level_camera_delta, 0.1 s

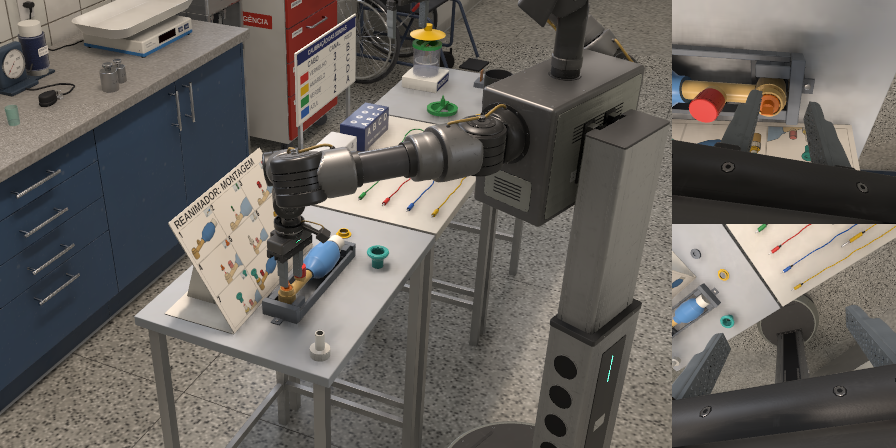R 185 736 2226, 0 100 0, 71 0 70, 110. L -107 1151 1690, 0 100 0, -58 0 -82, 41. Camera 1265, 0 51 86, 100 0 0

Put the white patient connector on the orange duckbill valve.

R500500499500500500500 L520503458500459500520
